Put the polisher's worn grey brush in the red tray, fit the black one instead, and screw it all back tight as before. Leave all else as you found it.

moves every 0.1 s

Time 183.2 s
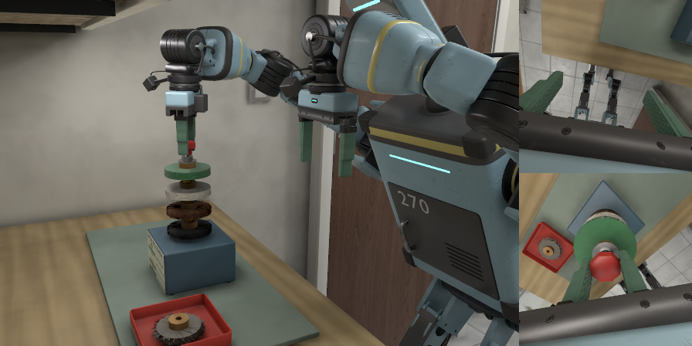C515 R462554494500600500528500596036e507514554 L529552446501600500457501590110e578517392

R500500500499556500500
R500500500499556500500
R500500500499556500500
R500500500500556500500e506491497
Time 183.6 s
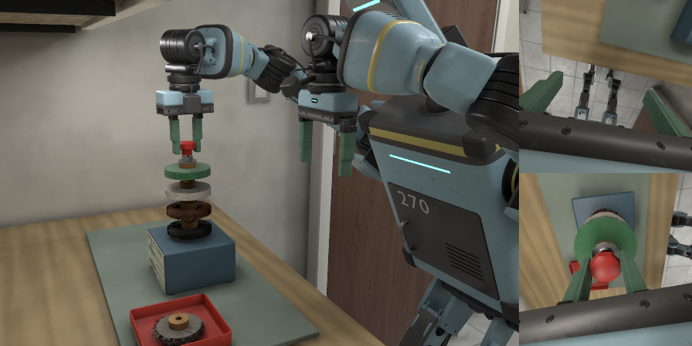C515 R462554494500600500585499553036e509512553 L528551446501600500457501590110e578517392

R500500500500556501500
R500500500500555501500
R500500500500538501500
R500500500500515501500
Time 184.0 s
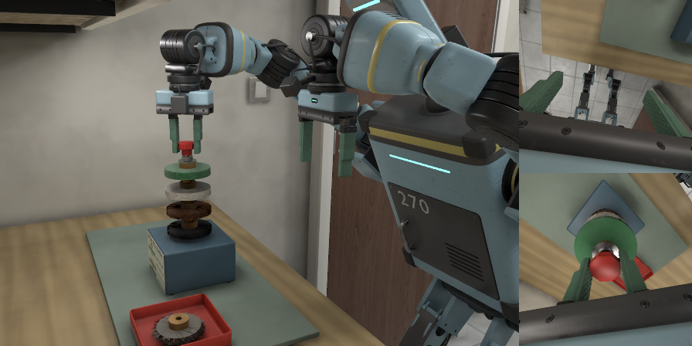C515 R462554494501600500598500481036e511509552 L528551446501600500457501590110e578517392

hold
hold
R500500500500498501511
R500500500500493500500
R500500500500475500500e495508504
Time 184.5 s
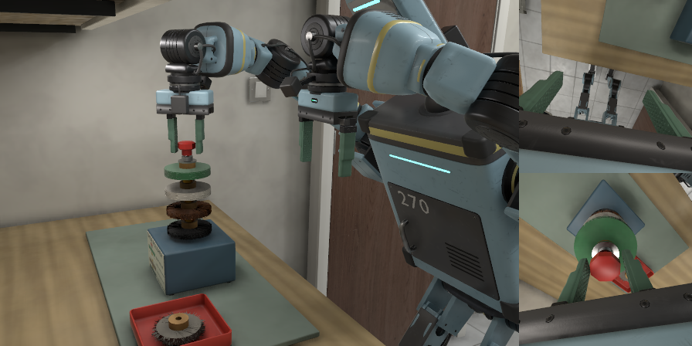C515 R462554494501600500599499485047e511509552 L529551446501600500457501590110e579517392

R499500500500456501500
R499500501500446501500
R500500500500444500500
R501500500500445500500
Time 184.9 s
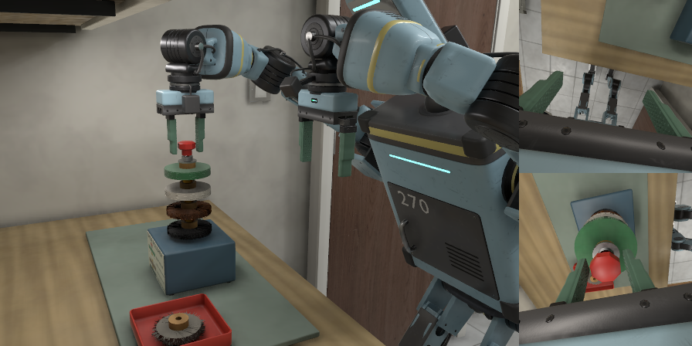C515 R462554494500600500583500555047e508513554 L528551446501600500457501590110e578517392

R500501500500445500500
R500500500500446500500
R500500500501447500500e499502499
R500500500500446500500
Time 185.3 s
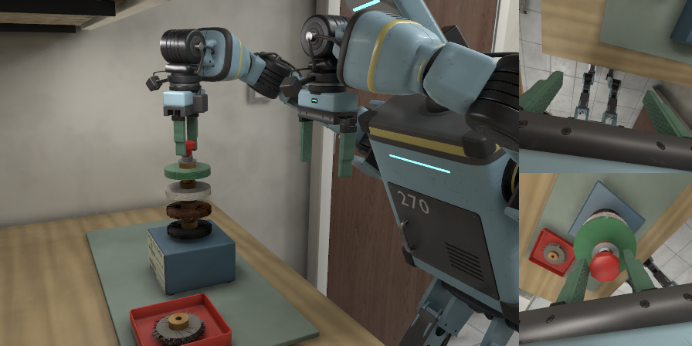C515 R462554494500600500528500596047e507516554 L528551446501600500457501590110e579517392

R500500499500445500500
R500501500500445500500
R500500500500445500500e499503501
R500500500500444500500
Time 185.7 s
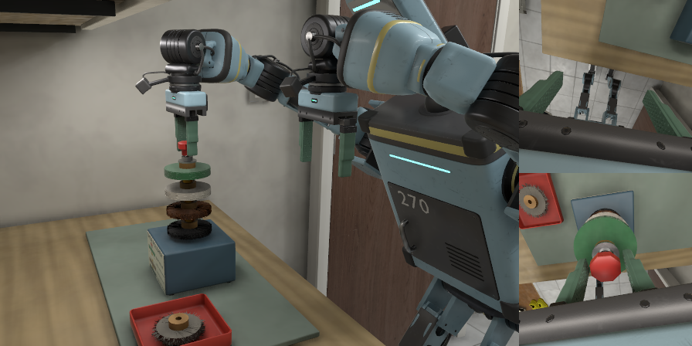C515 R462554494500600500440500580047e505518555 L528552446501600500457501590110e578517392

R500499500500445500500
R500500501500445500500
R499500501500445500500
R500501500500444500500
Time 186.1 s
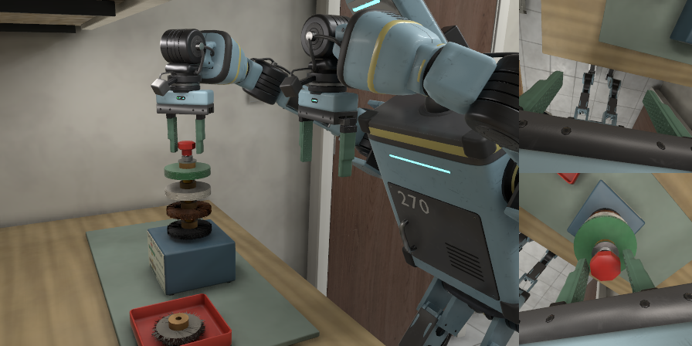C515 R462554494500600500402500521047e504520555 L529551446501600500457500590110e579517392

R500500499500444500500e499503500
R500500500500445500500
R500500500500445500500
R500501500500445500500
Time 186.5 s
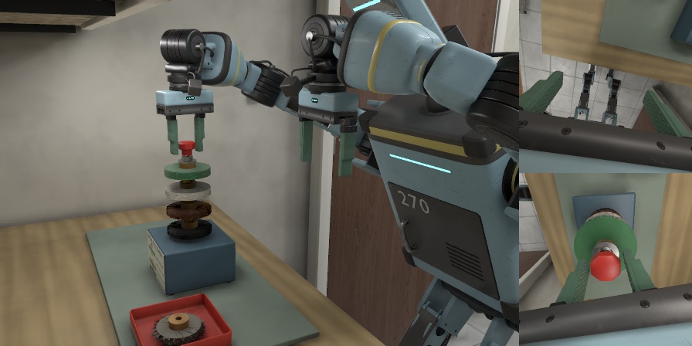C515 R462554494500600500425500434047e503522555 L529551446501600500457501590110e579517392

R500500500500445500500
R500500500500444500500
R500500500500444500500e499502499
R500500500500445500500
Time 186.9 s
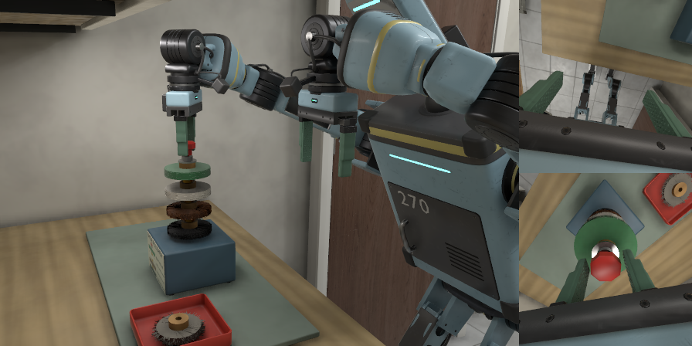C515 R462554494500600500498500400047e502524555 L528552446501600500457501590110e578517392

R501500500500447500478
R500500500500464500500
R500500500
R500500500500516500500e504490501
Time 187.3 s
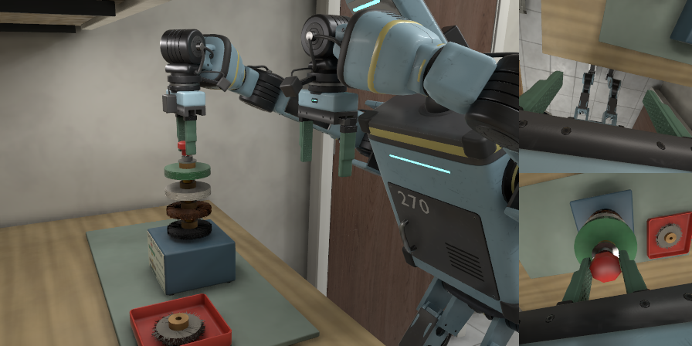C515 R462554494500600500548500412036e502525554 L529551446501600500457500590110e579517392

R500500500500541500500
R500500500500554500500
R499500500500557500500e503493500
R499500500500556500500
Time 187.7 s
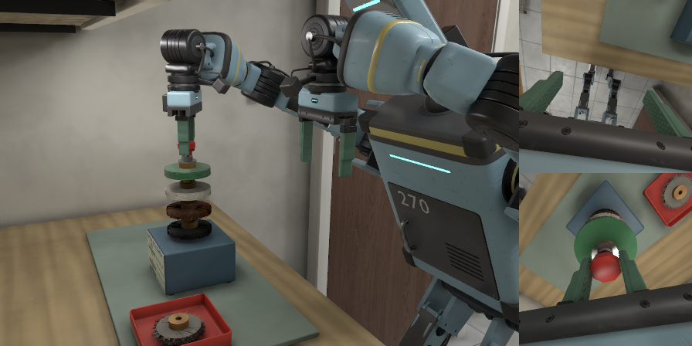C515 R462554494500600500490500401036e504521555 L529551446501600500457501590110e579517392

R499500500500556500500
R500500501500556500500
R500500501500556500500
R500500501500556500500e503493499
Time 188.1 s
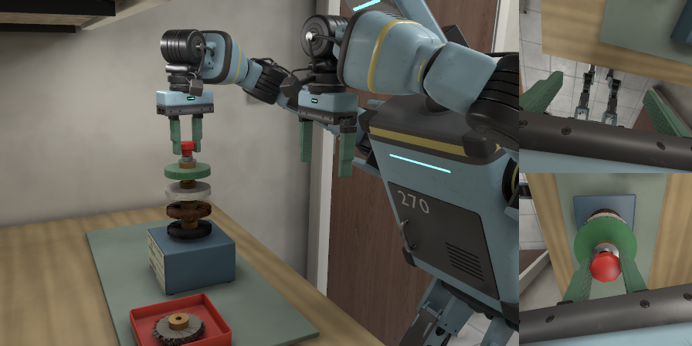C515 R462554494500600500414500449036e504520555 L528552446501600500457501590110e579517392

R500500501500557500500
R500500501500557500500
R500500501500556500500e504492500
R500500501500556500500
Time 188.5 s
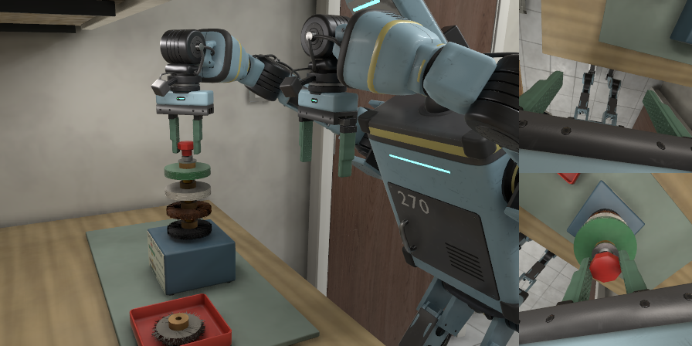C515 R462554494500600500402500520036e506517555 L528551446501600500457500590110e579517392

R500500501500556500500
R500500501500555500500
R500500501500554500500
R500500500500555500500
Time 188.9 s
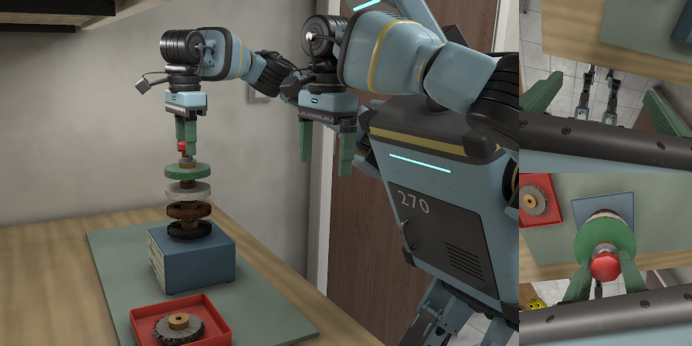C515 R462555494500600500457500590036e507515554 L529552446501600500457501590110e579517392

R501500500500555500500
R501500500499556500500
R501500500499556500500
R500500500500556500500e507491498
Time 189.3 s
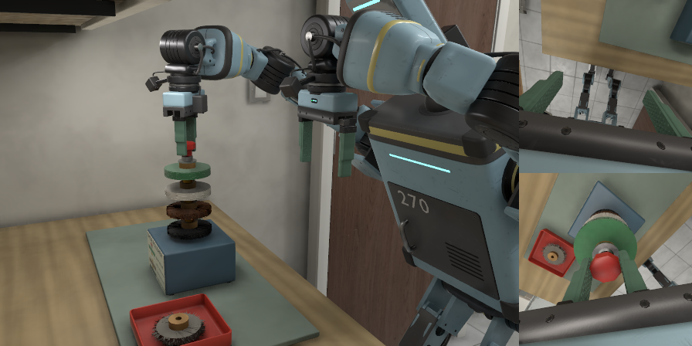C515 R462555494500600500537500593036e508512554 L528551446501600500457501590110e578517392

R500500500500556500500
R500500500500556501500
R500500499499556501500
R500500499499556501500
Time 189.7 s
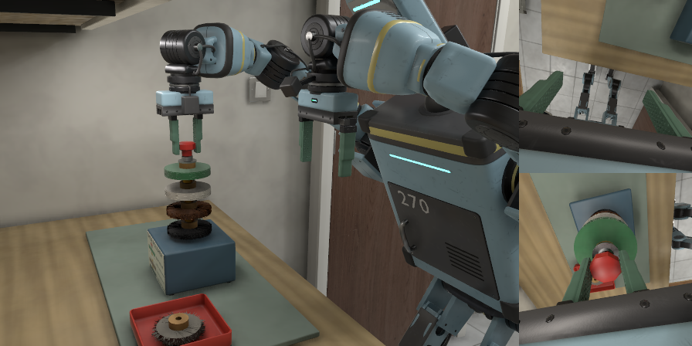C515 R462555494501600500594499535036e511509552 L528551446501600500457501590110e579517392

R500500499500555501500
R500500499500537501500
R500500499500515501500
hold
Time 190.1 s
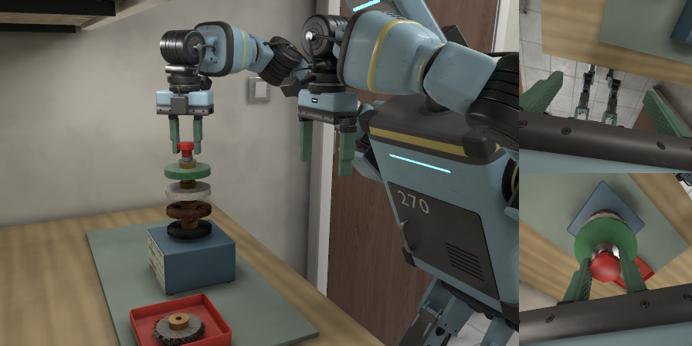C515 R462555494501600500598499482036e512507552 L529551446501600500457501590110e579517392

hold
R500500499500498501511
R500500499500492501500
R500500500500474501500
